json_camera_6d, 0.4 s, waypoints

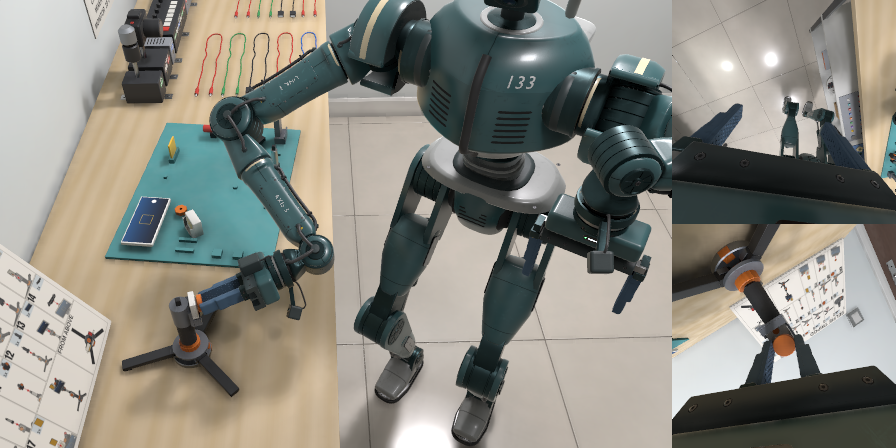R -225 135 1111, -92 39 -9, 26 41 -88, 29. L 313 78 838, 0 70 71, -85 -38 37, 110. Base. Camera 1025, 0 -70 -71
{"right": {"position": [-0.225, 0.135, 1.111], "rotation": [0.298, 0.828, 0.474, 0.261, 0.407, -0.875], "gripper": 0.029}, "left": {"position": [0.313, 0.078, 0.838], "rotation": [-0.528, 0.606, -0.595, -0.849, -0.375, 0.371], "gripper": 0.110}, "base": [0.000, 0.000, 0.000]}

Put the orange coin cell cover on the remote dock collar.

{"right": {"position": [-0.230, 0.136, 1.110], "rotation": [0.299, 0.828, 0.474, 0.261, 0.407, -0.875], "gripper": 0.000}, "left": {"position": [0.313, 0.078, 0.838], "rotation": [-0.528, 0.606, -0.595, -0.849, -0.375, 0.371], "gripper": 0.110}, "base": [-0.001, 0.000, 0.000]}
